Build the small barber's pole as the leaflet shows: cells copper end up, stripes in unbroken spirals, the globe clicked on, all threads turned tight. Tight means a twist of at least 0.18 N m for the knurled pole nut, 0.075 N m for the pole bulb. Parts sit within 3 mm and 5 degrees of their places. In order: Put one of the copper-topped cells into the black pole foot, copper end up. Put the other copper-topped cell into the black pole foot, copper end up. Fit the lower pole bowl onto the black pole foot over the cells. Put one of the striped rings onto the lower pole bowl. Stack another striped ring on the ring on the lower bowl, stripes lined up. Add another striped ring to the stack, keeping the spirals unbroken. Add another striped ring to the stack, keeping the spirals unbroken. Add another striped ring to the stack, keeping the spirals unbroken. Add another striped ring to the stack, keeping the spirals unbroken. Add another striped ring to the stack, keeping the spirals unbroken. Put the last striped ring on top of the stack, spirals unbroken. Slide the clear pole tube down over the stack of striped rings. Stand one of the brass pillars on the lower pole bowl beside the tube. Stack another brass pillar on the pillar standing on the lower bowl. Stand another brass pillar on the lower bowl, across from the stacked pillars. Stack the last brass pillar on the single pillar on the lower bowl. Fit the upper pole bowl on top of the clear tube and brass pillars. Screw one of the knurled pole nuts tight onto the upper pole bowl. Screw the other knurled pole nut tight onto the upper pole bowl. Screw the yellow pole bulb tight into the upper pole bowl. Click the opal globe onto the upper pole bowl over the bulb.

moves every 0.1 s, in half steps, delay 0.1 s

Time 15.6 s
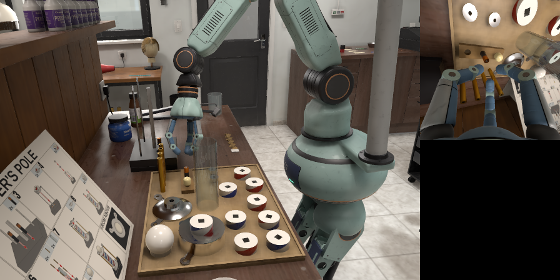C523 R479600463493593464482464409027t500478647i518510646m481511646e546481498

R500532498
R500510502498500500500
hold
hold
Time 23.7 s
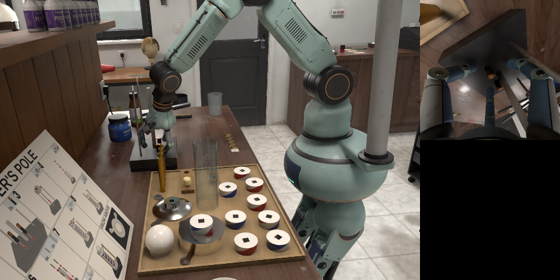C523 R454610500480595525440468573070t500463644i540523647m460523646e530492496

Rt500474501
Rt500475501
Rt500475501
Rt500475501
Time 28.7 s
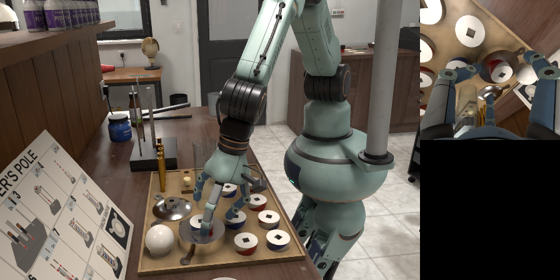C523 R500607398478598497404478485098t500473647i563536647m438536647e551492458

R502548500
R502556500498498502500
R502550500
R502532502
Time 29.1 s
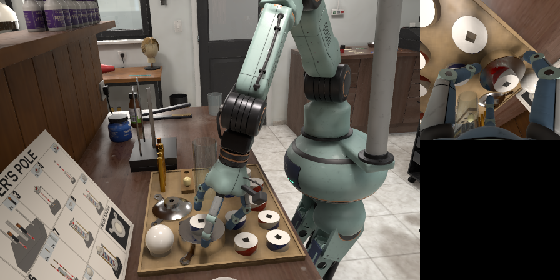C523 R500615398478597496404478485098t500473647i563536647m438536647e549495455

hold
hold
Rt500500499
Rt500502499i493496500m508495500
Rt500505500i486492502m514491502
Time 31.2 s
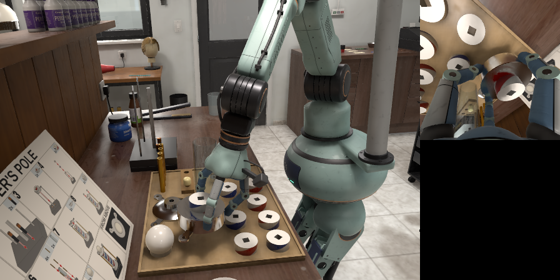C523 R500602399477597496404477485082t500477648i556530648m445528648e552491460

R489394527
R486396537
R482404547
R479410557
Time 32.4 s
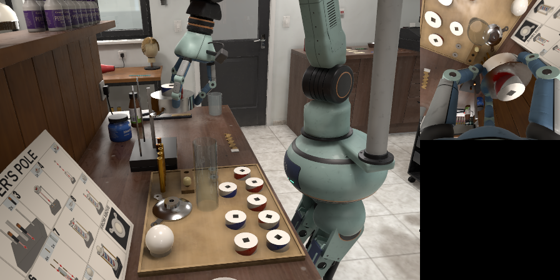C523 R483553443478597496404477485082t500477648i556530648m445528648e567473493

R463480600
R461480600
R459478600
R461478602
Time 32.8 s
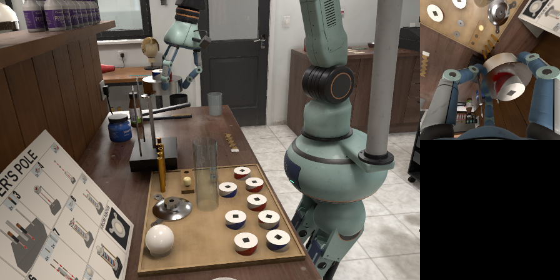C523 R475548465478597495404478485082t500477648i556530648m445528648e569472499

R461480600
R461480600
R461480600
R461482600
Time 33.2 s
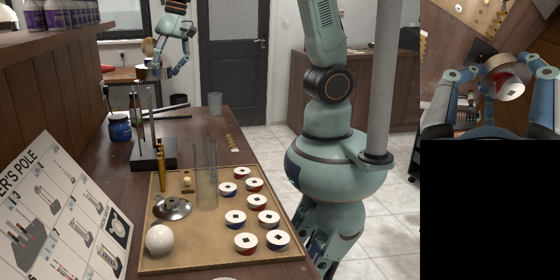C523 R466544487478597495404478485082t500477648i556530648m445528648e567472502

R463492594
R468506584
R481522553
R491534520
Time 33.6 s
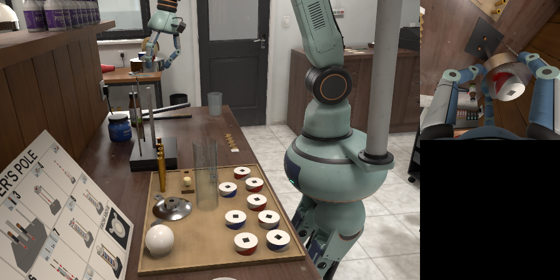C523 R459544507478598495404478486082t500477648i556530648m445528648e560474506

R498524502
hold
hold
R500498500502500500500
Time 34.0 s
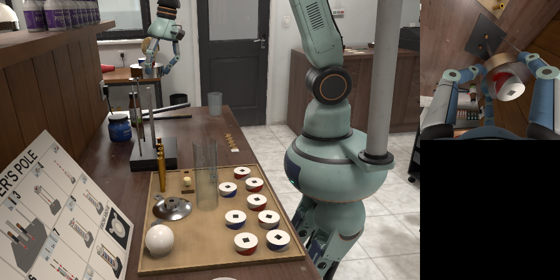C523 R458548508478597496404478486082t500477648i556530648m445528648e559474507

hold
hold
hold
hold
R498508502500502500500
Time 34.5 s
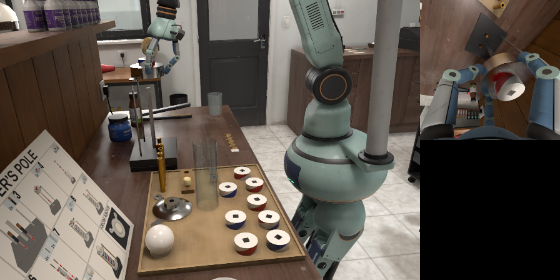C523 R458548508478598497404478485082t500477648i556530648m445528648e558474506

R496514502
R496514502498502498500
R498512500
R500508500
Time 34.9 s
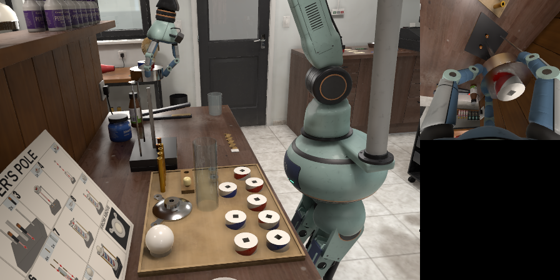C523 R458550508479598497403479487082t500477648i556530648m445528648e557475507

R500504500
R500504500
R500506500
R500508500
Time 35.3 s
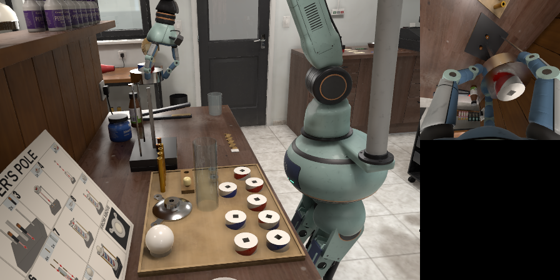C523 R457552508479598496403479487082t500477648i556530648m445528648e557475507

R500508500
R502506500
hold
R500498500
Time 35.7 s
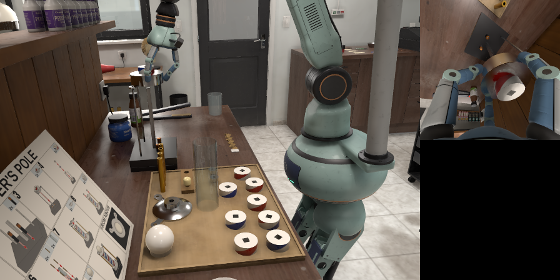C523 R458554508479598496403479487082t500477648i556530648m445528648e556475507

hold
R500502500
R500520500
R500540500
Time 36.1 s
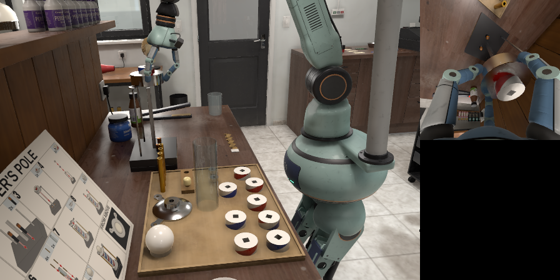C523 R458554508479598496403479487082t500477648i556530648m445528648e556475507

R500558500
R500566500
R500570500
R500572500
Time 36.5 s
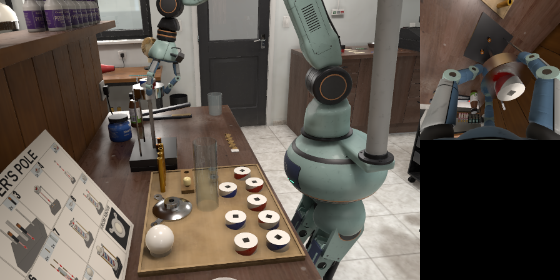C523 R458566508479598496403479487082t500477648i556530648m445528648e553476507

R500572500
R500568500
R500570500
R500570500
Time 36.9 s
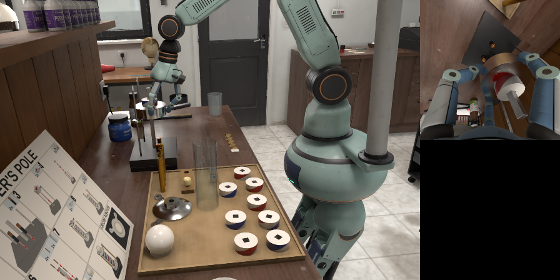C523 R458582508480598496403479487082t500477648i556530648m445528648e548479507

R500570500
R500568500
R500568500
R500566500
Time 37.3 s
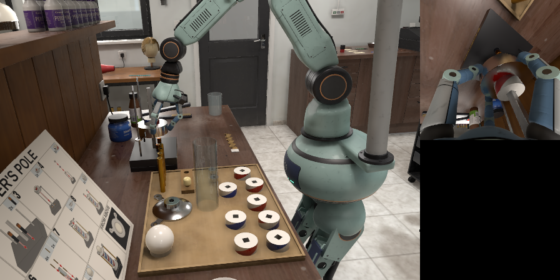C523 R458598508480598496403479487082t500477648i556530648m446528648e540484507

R500554500
R500536500
R500518500
hold
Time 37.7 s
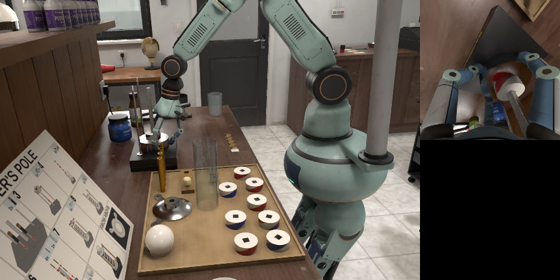C523 R458610508479598496403479487082t500477648i556530648m446528648e534488508

hold
Rt500493500i507504500m492505500
Rt500488499i508504500m490506499
Rt500485499i509505499m489507498
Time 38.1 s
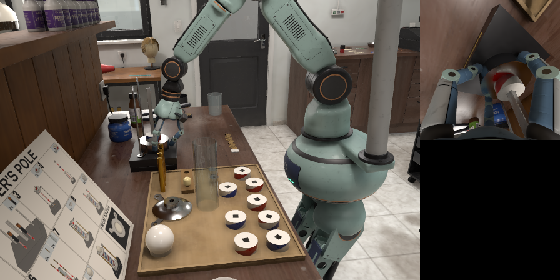C523 R458610508479598496403479487088t500474648i559531648m443530649e534488508

Rt500494500i506504499m491505498
Rt500501501i501501500m497502500
Rt500508502i498499500m501499501
hold
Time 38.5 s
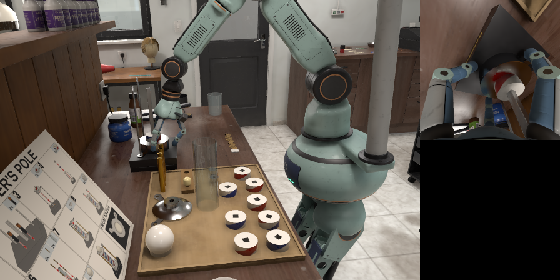C523 R458610508479598496403479487106t500467648i565535648m433535647e534488508

Ri498499500
hold
Rm501500500
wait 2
R502476500500496500500
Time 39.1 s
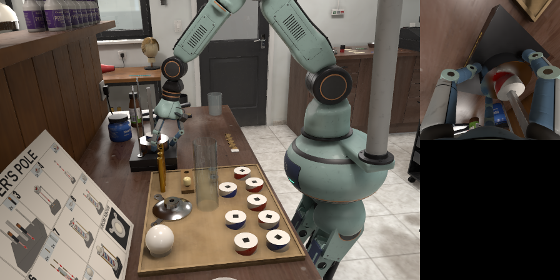C523 R458610508479598496403479487097t500474649i563533648m436534648e534488508

R508452502500490500500
R534440502498480498500i500501500m500501500
R556446501498472498500i500502499m501502499
R542464500498478498500
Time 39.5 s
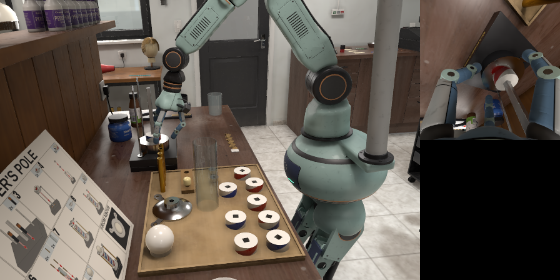C523 R461602508480598494404479479097t500474649i563534648m436534648e540484508

Ri500502499
hold
hold
hold
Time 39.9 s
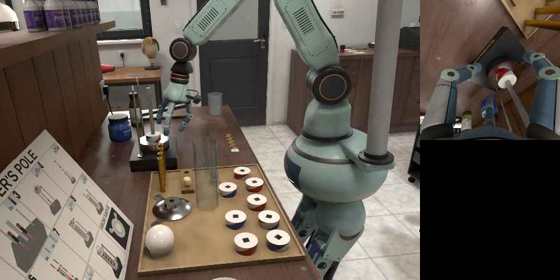C523 R466597508482598491407480470098t500474649i562536647m437536647e546480508

Rt500492502i502501500m499501500
Rt500474504i504502500m496503500
Rt500459501i507504500m494504500
Rt500454495i506504500m494504500
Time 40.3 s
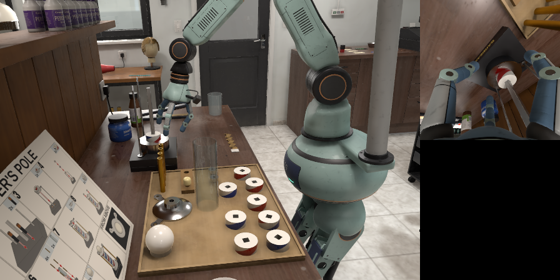C523 R466597508482598491407480470108t500463651i565537647m435537647e545480508

Rt500470494
Rt500485496
Rt500496499
hold
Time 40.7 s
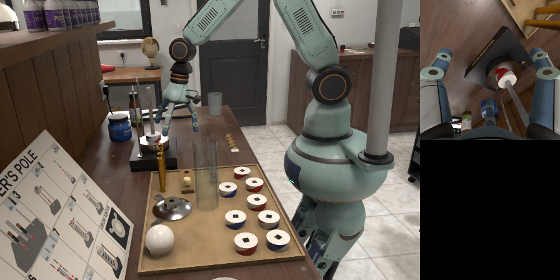C523 R466597508482598491407480470142t500419647i571541646m429541647e545480508

R502500498500498500500t500506500i495497500m505497500
R515502479500490500500t500512500i489494500m510494500
R530504458498482500500t500511500i490494500m510494500
R545506438496470500500t500509499i491494499m509495499
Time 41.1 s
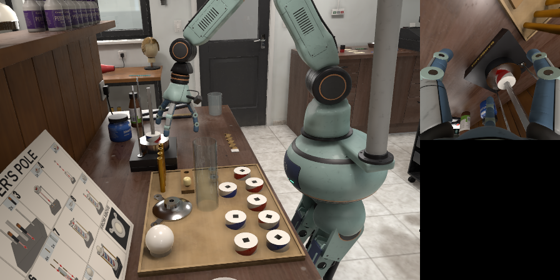C523 R468597506482598491408480467135t500424647i565538647m435538647e546480508

R554508423494460500500t500506500i490494500m509495500
R558510419492452500500t500505500i490494500m509494500
R558510419492448500500t500506500i489494500m510494500
R560510417490446503500t500507500i490494500m510494500
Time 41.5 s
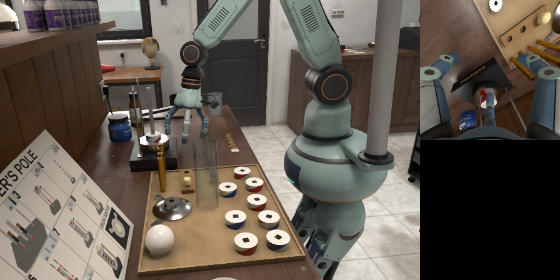C523 R479599491485597482421478443109t500434647i552530647m447531647e551478504

R560508417488446505500t500508500i490494500m510495500
R560510417488446507500t500508500i490494497m510494499
R560510417488446509500t500508500i490494493m510494495
R558508417487448511500t500509499i489494488m510494490
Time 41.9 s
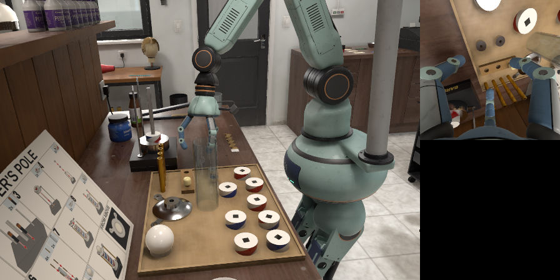C523 R492601472491595471451471418084t500444647i540523646m459524647e555476500

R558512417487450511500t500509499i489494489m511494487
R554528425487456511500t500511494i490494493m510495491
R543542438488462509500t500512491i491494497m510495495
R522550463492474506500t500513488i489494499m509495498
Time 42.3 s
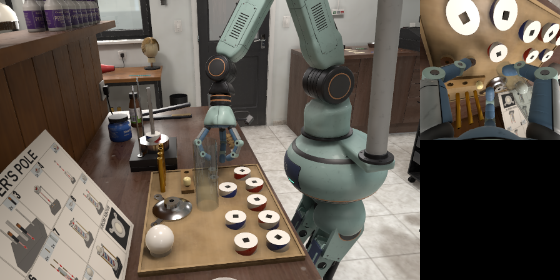C523 R505605454496592461486461409054t500456645i526515633m473516634e555476496

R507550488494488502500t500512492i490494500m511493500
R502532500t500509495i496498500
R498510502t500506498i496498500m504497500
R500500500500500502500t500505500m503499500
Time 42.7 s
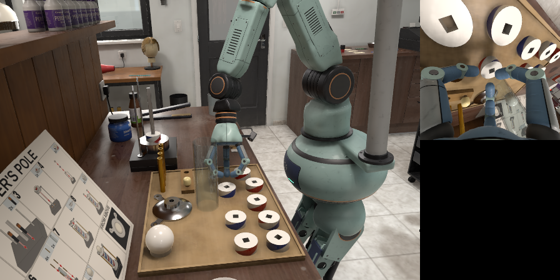C523 R508614449499590457498457410027t500472633i515509633m484509633e547481492

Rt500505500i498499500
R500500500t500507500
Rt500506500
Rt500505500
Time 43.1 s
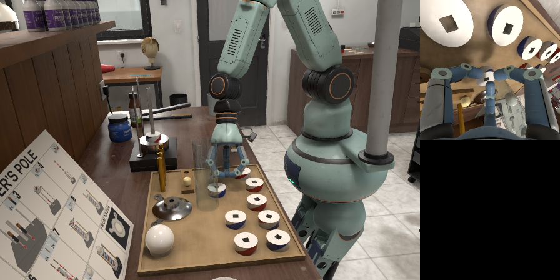C523 R508614450498590457498457410019t500479633i513508633m487508633e547480492

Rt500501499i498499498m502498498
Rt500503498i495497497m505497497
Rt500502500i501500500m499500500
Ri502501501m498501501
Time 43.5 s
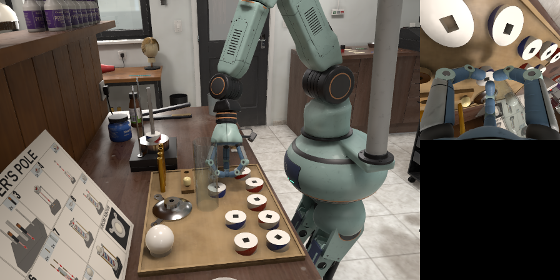C523 R508614450498590457498457410013t500483632i512507631m489507632e547481492

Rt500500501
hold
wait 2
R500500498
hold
